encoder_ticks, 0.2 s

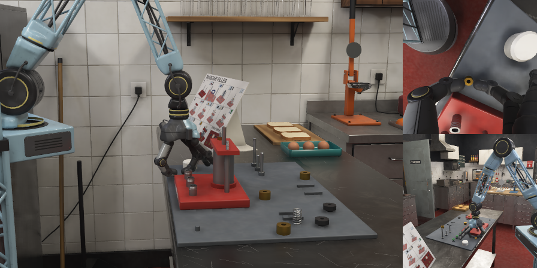R joints 34 27 -3 132 3 21 -33, 439 -278 24, 0 0 -100, 99 -11 0, 15, tips 0 -22 158, 30 124 157, 0 17 160, -30 125 157. Torso joints 528. Base. Camera -505 -1506 465, 63 75 -20, 77 -64 0
2435,2351,2019,3552,2086,2287,1674,15,0,-22,158,30,124,157,0,17,160,-30,125,157,528,0,0,2048

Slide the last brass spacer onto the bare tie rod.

2435,2351,2019,3553,2086,2287,1674,8,0,-19,158,30,123,157,0,12,160,-30,124,156,528,0,0,2048
